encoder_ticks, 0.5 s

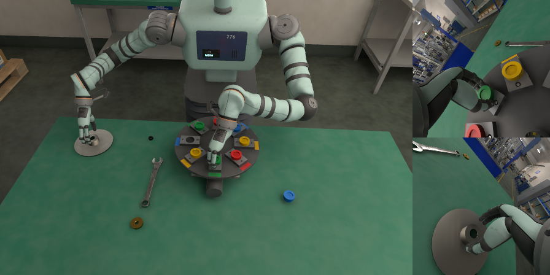R joints -14 53 27 117 81 -80 26, 374 -484 46, 0 0 -100, 100 1 0, 58, tips 12 4 105, 17 75 106, 3 75 105. L joints 62 25 -45 104 66 -108 82, 521 -1 109, 0 0 -100, -94 34 0, 29, tips 13 -17 105, 18 -59 105, 3 -58 105. Torso joints 219. Base. Camera 1142 18 822, -71 -6 -70, -7 100 -1
1892,2645,2352,3376,2966,1140,2339,58,12,4,105,17,75,106,3,75,105,2756,2337,1534,3228,2802,817,2987,29,13,-17,105,18,-59,105,3,-58,105,219,0,0,2048

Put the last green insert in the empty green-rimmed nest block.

1893,2646,2352,3375,2966,1139,2339,58,12,4,105,17,75,106,3,75,105,2756,2336,1534,3226,2801,819,2985,34,12,-15,104,18,-61,105,3,-60,105,218,0,0,2048
